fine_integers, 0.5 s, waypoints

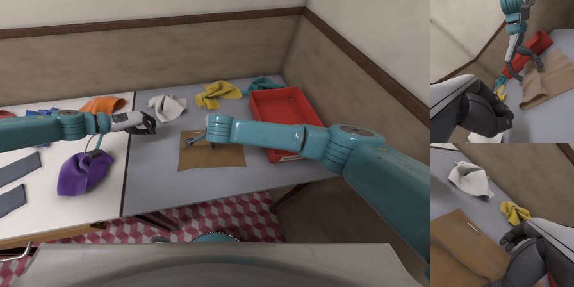R 510 12 39, 6 0 -100, 99 9 6, 74, tips 15 2 124, 21 91 126, 4 92 125. L 503 227 78, 25 -35 -90, -43 80 -43, 0, tips 13 -40 124, 22 -48 125, 4 -50 125. Base. Head 0 57. Camera 143 0 555, 54 0 -84, 0 -100 0
51050,1171,3862,20925,22874,605,7423,1496,230,12429,2129,9147,12563,369,9158,12531,50345,22694,7786,-7287,28290,-6147,0,1314,-4025,12382,2184,-4827,12492,388,-4962,12492,0,0,0,-5,9997

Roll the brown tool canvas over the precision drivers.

52216,1314,2710,21105,23095,190,8173,1499,-123,12426,2126,9486,12558,372,9503,12528,50354,22702,7783,-7289,28290,-6151,0,1396,-4418,12283,2253,-5049,12498,400,-4897,12525,-3,-10,0,1,9992
